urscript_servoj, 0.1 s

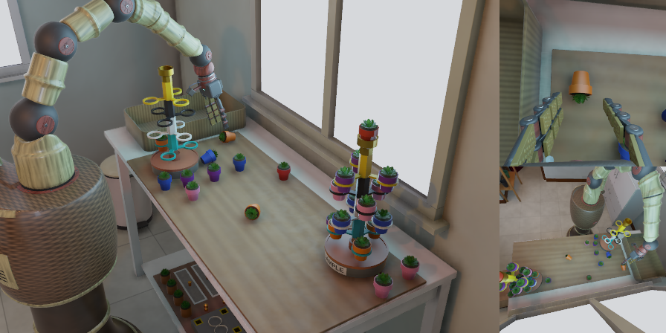R joints 3 30 33 69 -12 39 24, 744 -70 107, 16 -14 -98, -31 -95 8, 64. Torso joints 236. Base. Camera -667 -1322 992, 68 53 -50, 61 -79 -2
servoj([0.0481, 0.5226, 0.5681, 1.2129, -0.2111, 0.6735, 0.4106])
rq_move(131)
set_torso([0.236])
set_base([0.000, 0.000, 0.0000])

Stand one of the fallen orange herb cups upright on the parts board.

servoj([0.0381, 0.5387, 0.5892, 1.1953, -0.3036, 0.6216, 0.5495])
set_base([0.000, 0.000, 0.0002])
